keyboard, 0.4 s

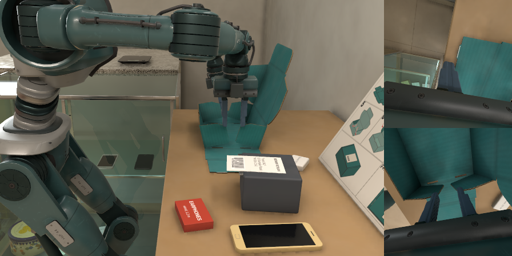R 116 301 933, 2 100 1, 100 -2 0, 37. L 120 367 1330, 20 98 1, 0 1 -100, 0. Base. Camera 1204, 0 32 95, 100 -1 0

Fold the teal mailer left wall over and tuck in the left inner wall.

R> a1 f9 w2 e1 j1 x10 L> f5
